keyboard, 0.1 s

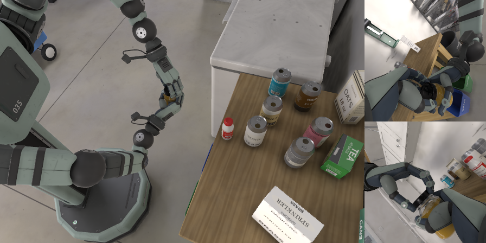R -101 632 546, 3 -24 97, 99 -12 -6, 19, tips 11 22 102, 18 56 104, 3 51 103, -10 52 101. L -105 608 514, -1 100 1, -62 -1 78, 37, tips 7 -13 104, 18 -61 105, 4 -64 105, -11 -59 103. Camera 729, -8 84 54, 100 10 0

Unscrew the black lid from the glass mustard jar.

R> d1 e3 x15 index 1 1 0 L> q4 x15 thumb 1 -1 0 index 0 -1 1
